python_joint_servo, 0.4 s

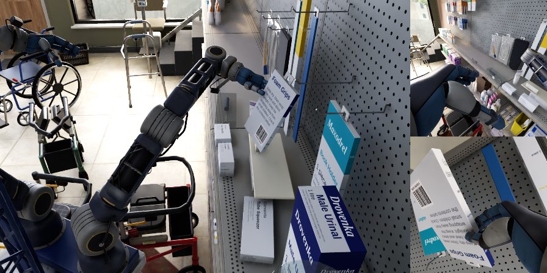R joints 34 40 45 48 75 -99 147, 676 -478 321, -66 -75 5, 64 -60 -48, 9, tips 13 27 104, 17 49 105, 3 48 105, -11 45 103. L joints 7 -32 -7 93 38 73 23, 436 62 443, 21 -77 -61, -97 -25 -2, 81, tips 13 10 103, 18 -89 104, 3 -89 105, -11 -90 102. Torso joints 731. Camera -261 -724 837, 73 36 -58, 43 -90 -1
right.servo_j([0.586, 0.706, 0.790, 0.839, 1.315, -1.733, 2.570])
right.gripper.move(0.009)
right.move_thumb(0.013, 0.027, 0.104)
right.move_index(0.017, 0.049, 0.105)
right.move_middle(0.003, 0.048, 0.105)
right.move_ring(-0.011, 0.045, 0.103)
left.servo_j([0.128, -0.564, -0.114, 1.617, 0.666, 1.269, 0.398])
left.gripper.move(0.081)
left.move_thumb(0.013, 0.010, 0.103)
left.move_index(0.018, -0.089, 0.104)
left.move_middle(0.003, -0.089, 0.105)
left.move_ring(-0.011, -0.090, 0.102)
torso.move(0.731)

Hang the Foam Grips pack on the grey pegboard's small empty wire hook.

right.servo_j([0.563, 0.763, 0.767, 0.743, 1.289, -1.703, 2.507])
right.gripper.move(0.000)
right.move_thumb(0.011, 0.044, 0.098)
right.move_index(0.017, 0.036, 0.100)
right.move_middle(0.004, 0.045, 0.104)
right.move_ring(-0.010, 0.042, 0.102)
left.servo_j([0.128, -0.564, -0.114, 1.617, 0.666, 1.270, 0.398])
